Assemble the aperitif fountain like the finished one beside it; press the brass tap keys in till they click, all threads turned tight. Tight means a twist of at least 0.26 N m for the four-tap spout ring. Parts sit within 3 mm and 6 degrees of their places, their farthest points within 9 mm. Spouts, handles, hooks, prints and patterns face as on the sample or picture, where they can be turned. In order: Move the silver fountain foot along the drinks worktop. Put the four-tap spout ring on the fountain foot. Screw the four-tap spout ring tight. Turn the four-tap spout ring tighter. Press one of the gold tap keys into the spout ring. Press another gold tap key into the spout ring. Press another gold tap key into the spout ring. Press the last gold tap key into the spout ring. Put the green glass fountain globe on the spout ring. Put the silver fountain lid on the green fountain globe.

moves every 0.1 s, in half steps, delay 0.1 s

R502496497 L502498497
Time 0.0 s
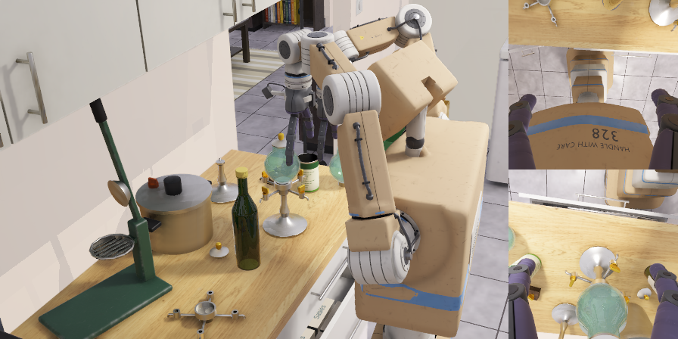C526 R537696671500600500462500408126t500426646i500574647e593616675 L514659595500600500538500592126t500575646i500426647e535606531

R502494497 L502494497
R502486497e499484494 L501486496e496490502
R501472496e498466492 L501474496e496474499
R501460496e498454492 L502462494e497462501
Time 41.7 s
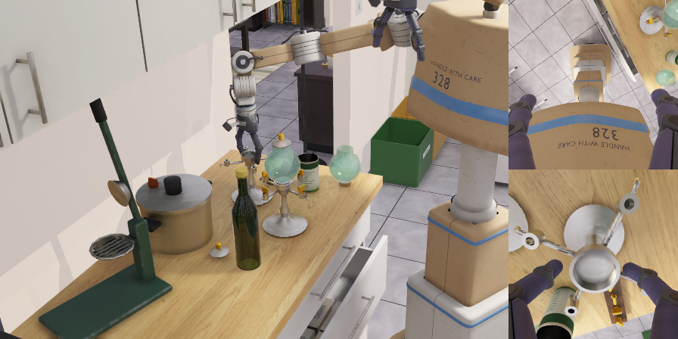C526 R480727725500600500433500574068t500457646i500542646e530643732 L575615627500600500447500585126t500575646i500426647e640562605

R507496500500392500500
R506496499500392500500t500503500i500496500
R507496497500390500500t500507500i500491500e498486496
R508494498500392500500t500502500i500497500
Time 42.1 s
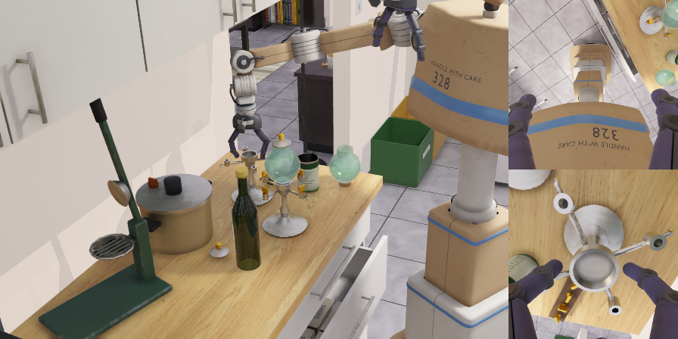C526 R480727725500600500400500506066t500458646i500540646e529641731 L575615627500600500447500585126t500575646i500426647e640562605

R509494501500392500500t500499500i500502500
R507496500499392502500
R507496497499392502500
R508496498500392500500e495480497
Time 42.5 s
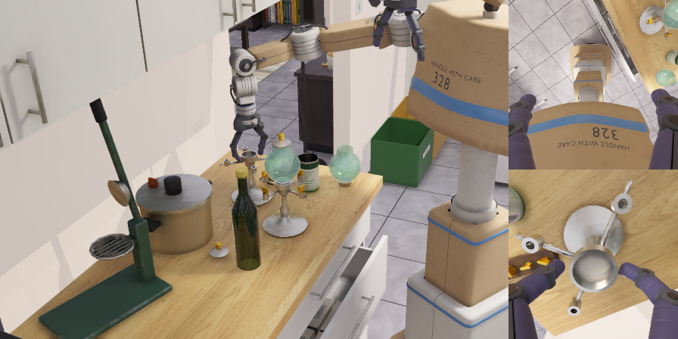C526 R480727725500600500425500434064t500459646i500540646e530639733 L575615627500600500447500585126t500575646i500426647e640562605

R507496500500390500500
R507496500500390500500
R506496499502392501500
R506496499502392501500
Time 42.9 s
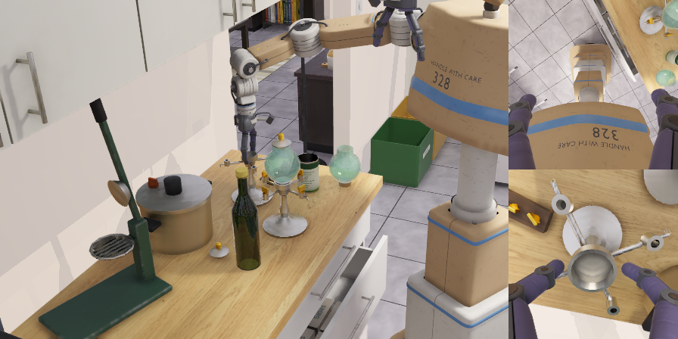C526 R480727725500600500494500400065t500459646i500540646e529635733 L575615627500600500447500585126t500575646i500426647e640562605

R507496500500390500500
R506496499500392500500
R506496499500390500500
R506496499500390500500
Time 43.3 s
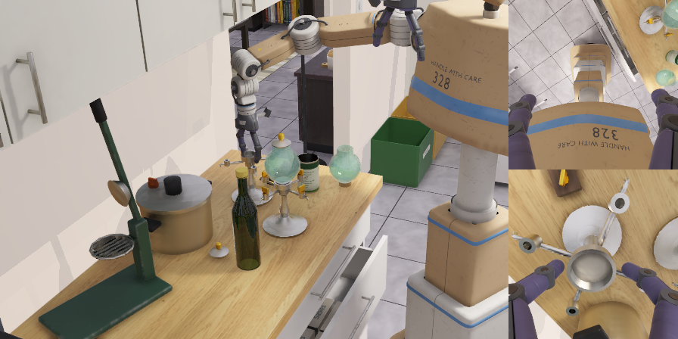C526 R480727725500600500567500425065t500459646i500540646e529633733 L575615627500600500447500585126t500575646i500426647e640562605

R506496499500390500500
R506494499499392502500
R506496499499392502500
R506496499500390500500
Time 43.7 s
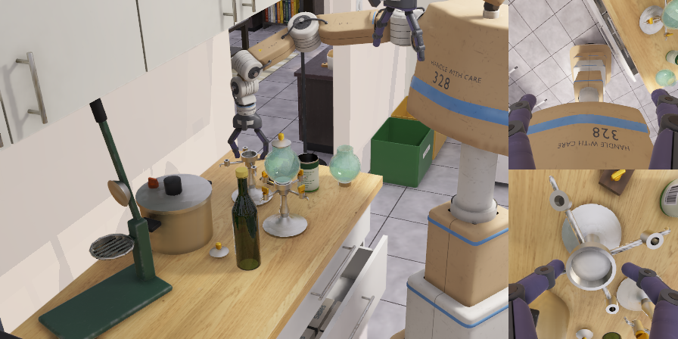C526 R480727725500600500600500494065t500459646i500540646e529630734 L575615627500600500447500585126t500575646i500426647e640562605

R506496499500390500500
R506502499500416500500
R506516499499458502500
R506518499499512502500
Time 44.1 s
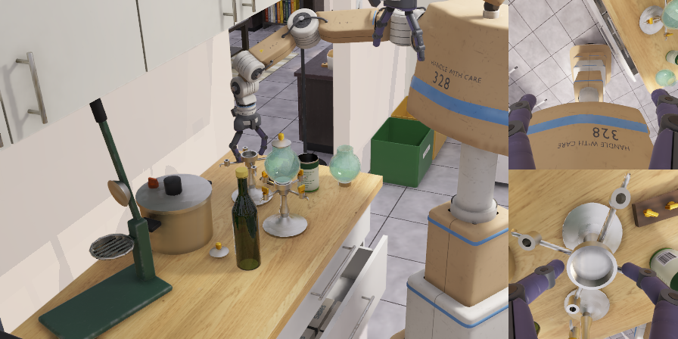C526 R480728725501600500581500558065t500459646i500540646e528630732 L575615627500600500447500585126t500575646i500426647e640562605

R504508501502564501500
R504500501502598501500
R505496496500610500500
R506496499500612500500
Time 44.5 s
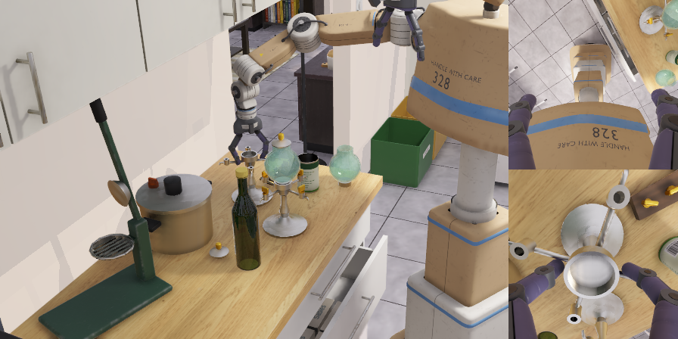C526 R480730725500600500599500514065t500459646i500540646e529633732 L575615627500600500447500585126t500575646i500426647e640562605

R506496499500610500500i500500501
R506496499500610500500
R506496499500610500500
R507496500500610500500
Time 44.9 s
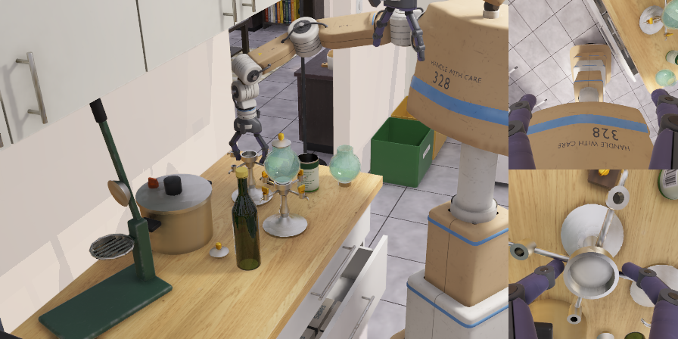C526 R480730725500600500580500440065t500459646i500541647e529636732 L575615627500600500447500585126t500575646i500426647e640562605

R507496500500612500500
R507496500500610500500
R507496500500608500500
R508496498500608500500
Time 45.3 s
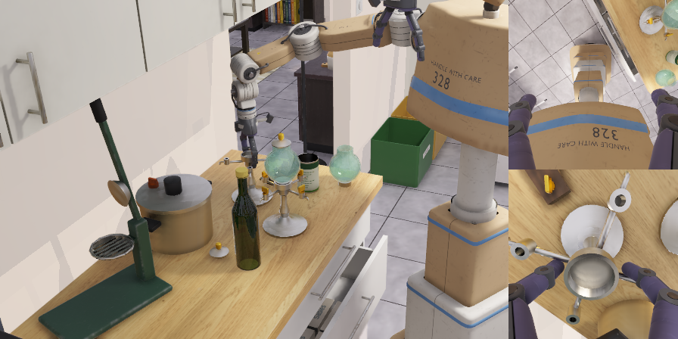C526 R480730725500600500513500401065t500459646i500541647e529639732 L575615627500600500447500585126t500575646i500426647e640562605

R508496498500610500500t500500501
R507496497500610500500
R507496497500610500500
R507496497500608500500
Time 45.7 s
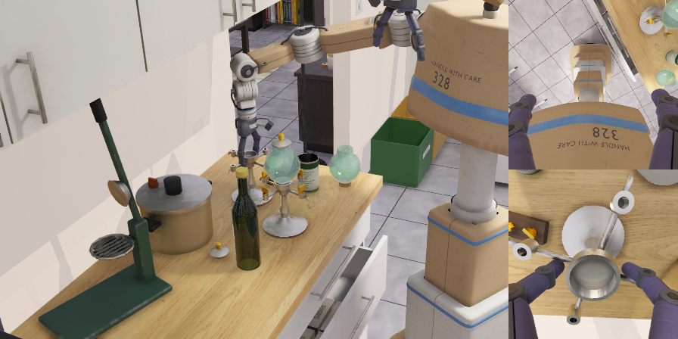C526 R480730725500600500439500421065t500459647i500541647e529641731 L575615627500600500447500585126t500575646i500426647e640562605

R507496500500610500500
R507496500500610500500
R508496498500610500500t500500499
R507496497500612500500
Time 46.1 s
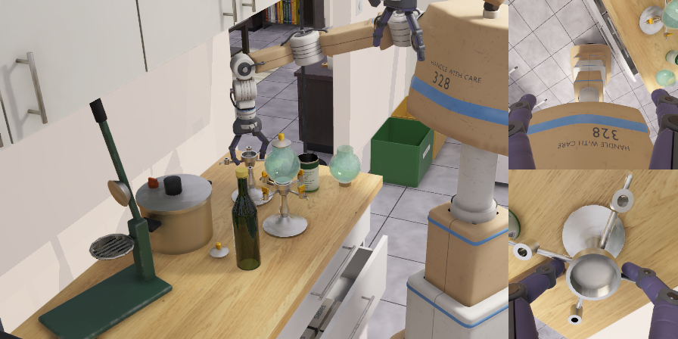C526 R480730725501600500401501488065t500459647i500541647e529643729 L575615627500600500447500585126t500575646i500426647e640562605

R508496498500608500500t500499499
R508494498502608501500
R508494498502610501500
R508496498499610502500
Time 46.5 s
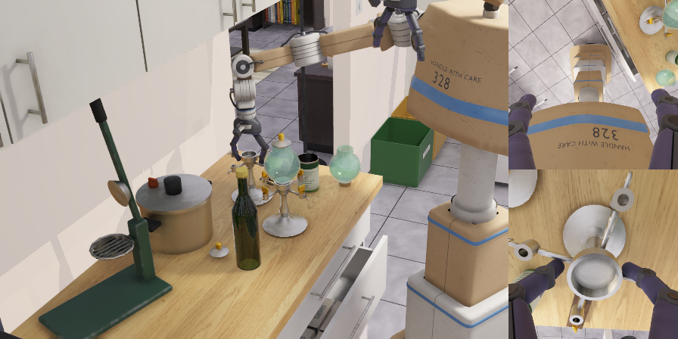C526 R480730725501600500421500562066t500459646i500541647e530644729 L575615627500600500447500585126t500575646i500426647e640562605

R508496498499610502500i500500499
R507494500500588500500
R507494500500544500500
hold
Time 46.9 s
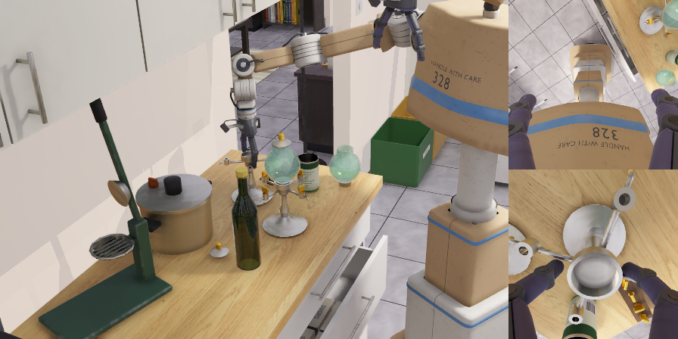C526 R480730725500600500477500597066t500458646i500541646e530645729 L575615627500600500447500585126t500575646i500426647e640562605

R508496498
hold
hold
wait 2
R507496497
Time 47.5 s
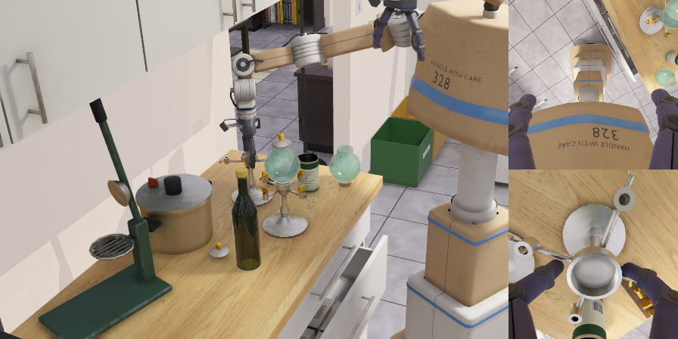C526 R480730725500600500478500598066t500458646i500541646e530645730 L575615627500600500447500585126t500575646i500426647e640562605

hold
R508494496
hold
hold
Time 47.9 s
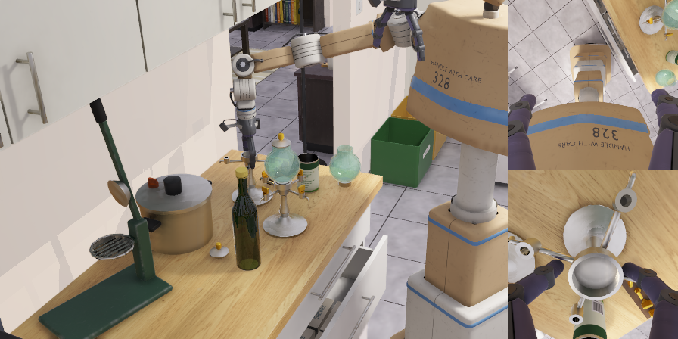C526 R480730725500600500478500598066t500458646i500541646e530645729 L575615627500600500447500585126t500575646i500426647e640562605

R508484498500486500500t500498500i500502500
R507472497500468500500
R507476497502436501500
R508488498502408501500
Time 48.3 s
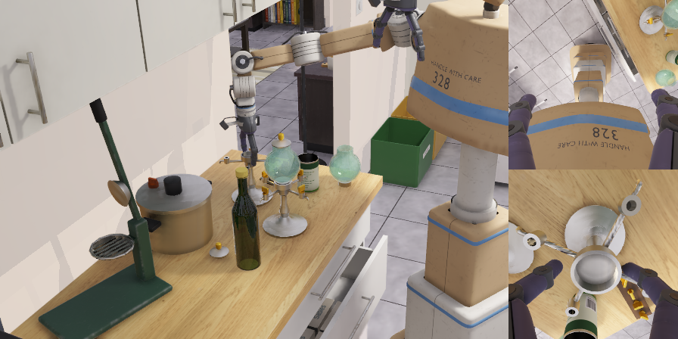C526 R479727724500600500456500590069t500457646i500542646e530644730 L575615627500600500447500585126t500575646i500426647e640562605

R510494499500394500500
R508494498500392500500t500501500i500499500
R507496500500390500500t500505500i500493500
R507496500500390500500t500501500i500499500
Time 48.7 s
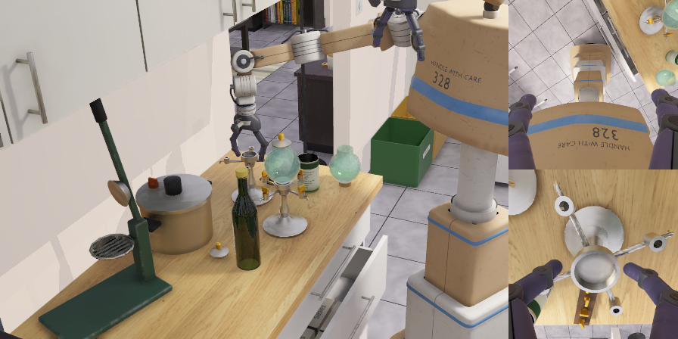C526 R480727725500600500406500533066t500458646i500541646e530643731 L575615627500600500447500585126t500575646i500426647e640562605

R507496497500390500500t500505500i500493500
R507496497500388500500t500499500i500502500
R508496498500392500500
R508494498500390500500e498486499
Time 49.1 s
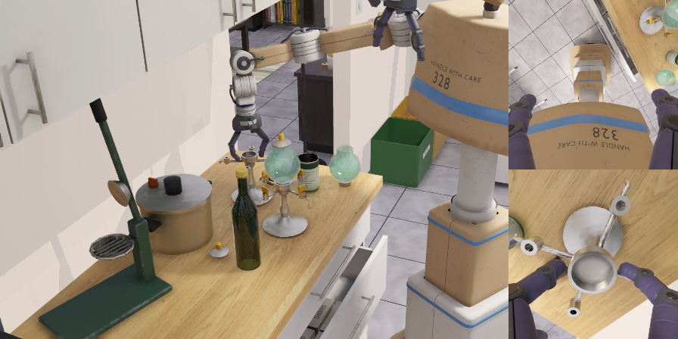C526 R480727724500600500410500457063t500460646i500539646e530642731 L575615627500600500447500585126t500575646i500426647e640562605

R507494500500390500500
R507494500500390500500
R507496497500390500500e497480498
R507496497500390500500
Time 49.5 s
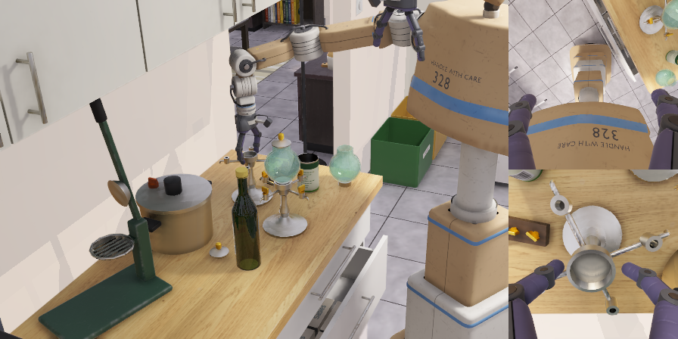C526 R480727724500600500468500405065t500459646i500540646e529638732 L575615627500600500447500585126t500575646i500426647e640562605

R509496501500392500500
R507496500500392500500
R507496500500392500500
R506496499500390500500
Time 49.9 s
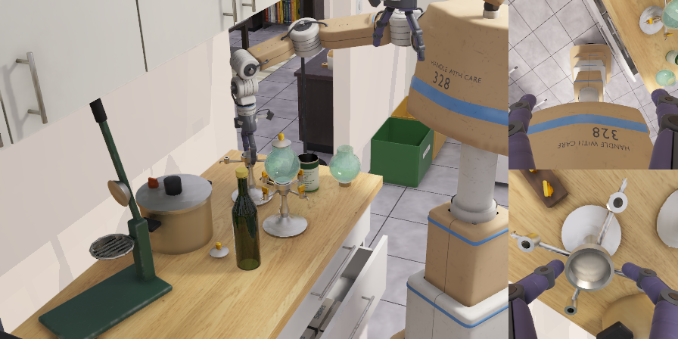C526 R480727724500600500543500410065t500459646i500541646e529635733 L575615627500600500447500585126t500575646i500426647e640562605

R507496500500388500500
R506496499499390502500
R506496499499392502500
R504496501502390501500
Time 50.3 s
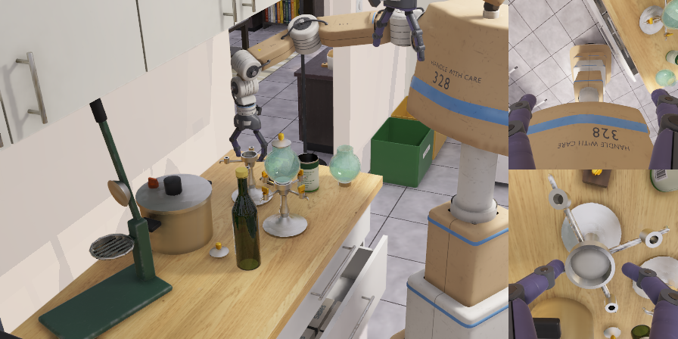C526 R480727724500600500595500468065t500459646i500541646e529633733 L575615627500600500447500585126t500575646i500426647e640562605

R506496499500392500500
R506498499500400500500
R506508499500436500500
R506520499500480500500
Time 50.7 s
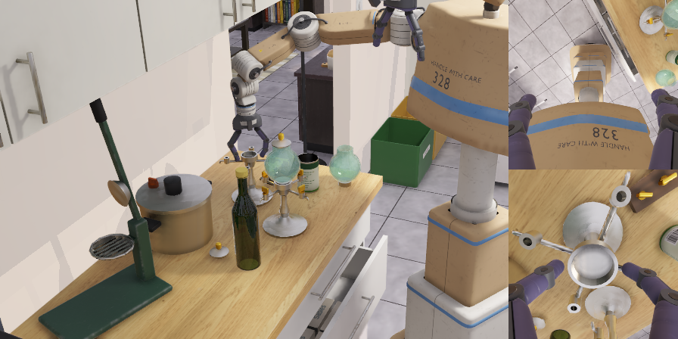C526 R480728724501600500594499534065t500459646i500541646e528631732 L575615627500600500447500585126t500575646i500426647e640562605

R504516501499542502500
R506504499501588503500
R506496499502610501500
R507496497500614500500i500500501
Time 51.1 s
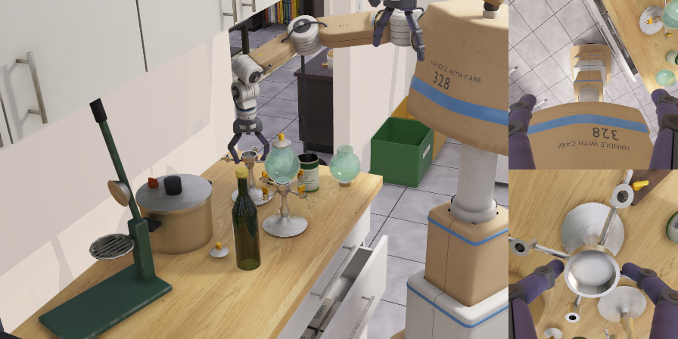C526 R480730725500600500599500485065t500459646i500541646e529635732 L575615627500600500447500585126t500575646i500426647e640562605

R506496499500614500500
R506496499500614500500
R506496499500612500500
R506496499500612500500
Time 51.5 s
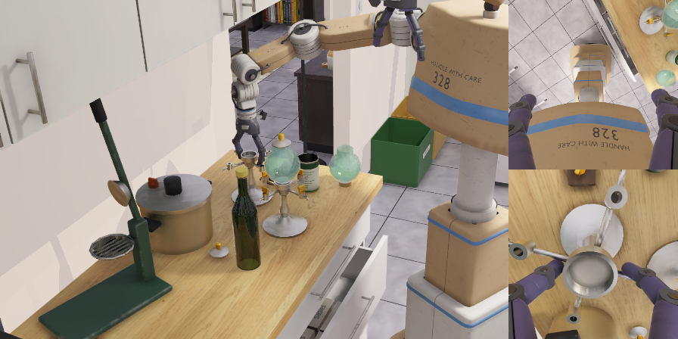C526 R480730724500600500557500418065t500459646i500540647e529638732 L575615627500600500447500585126t500575646i500426647e640562605

R506496499500614500500
R508496498500612500500t500500501
R508496498500614500500
R507496500500614500500
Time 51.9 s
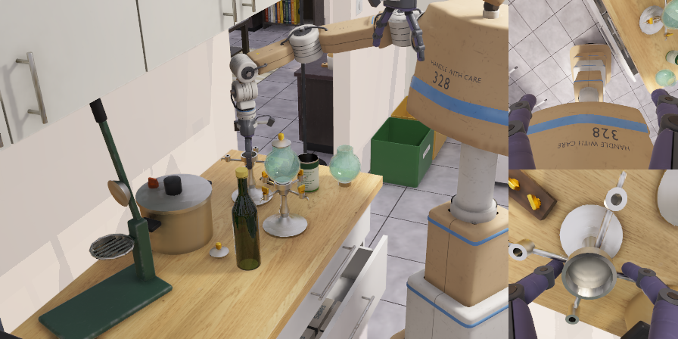C526 R480730724500600500480500402066t500459646i500541647e529640731 L575615627500600500447500585126t500575646i500426647e640562605

R507496500500614500500
R508496498500614500500
R508496498500614500500
R508496498500612500500
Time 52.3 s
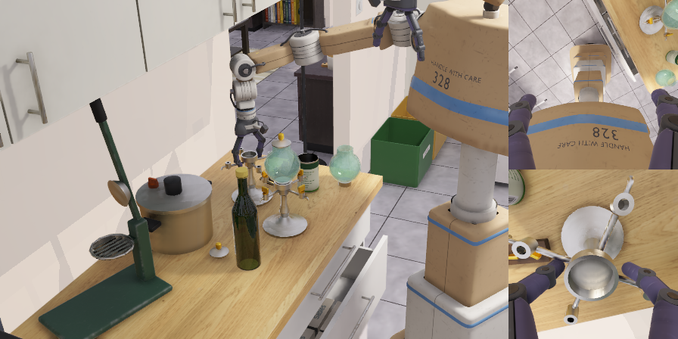C526 R480730724500600500414500448065t500459646i500541647e529642729 L575615627500600500447500585126t500575646i500426647e640562605

R508496498500612500500
R508496498500614500500
R508496496499614502500t500499499
R507496493499606502500
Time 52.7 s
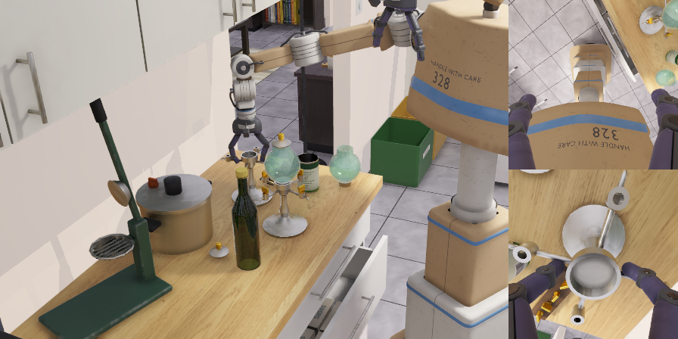C526 R480730725501600500403501525065t500459646i500541647e529644729 L575615627500600500447500585126t500575646i500426647e640562605

R506496494500570500500
R506496499502530501500i500500499
hold
hold
